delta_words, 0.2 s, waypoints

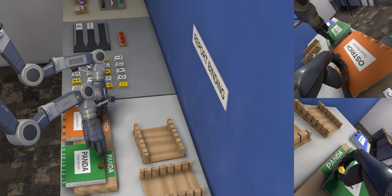R -194 1204 1336, 1 100 0, 37 -1 -93, 17, tips 15 31 124, 24 63 126, 6 63 125, -10 43 56, -22 42 51. L -230 1205 1593, 1 100 0, -4 0 100, 16, tips 16 -31 124, 24 -62 125, 7 -63 124, -10 -43 56, -22 -42 51. Base. Camera 2135, 0 58 81, 100 0 0

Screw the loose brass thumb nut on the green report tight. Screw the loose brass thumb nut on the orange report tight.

R right 1 cw 33 close 15t502510497i498493498m500495498r500500500l501500500 L right 1 away 1 cw 33 tipleft 1 close 15t499483494i498508497m499507497r500500500l501501501 B500500500
